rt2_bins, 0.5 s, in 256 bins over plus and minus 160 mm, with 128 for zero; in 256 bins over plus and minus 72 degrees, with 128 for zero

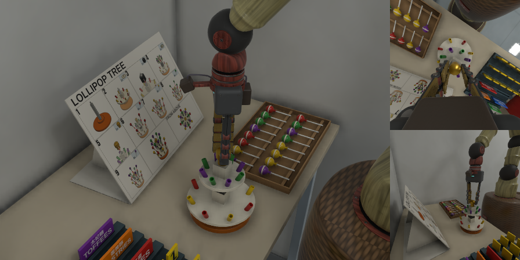R 389 106 186, 0 0 -100, -67 74 0, 32. Base. Camera -51 712 788, 53 -61 -59, -76 -65 0

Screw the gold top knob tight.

0 129 128 128 128 128 128 173 128 128 128
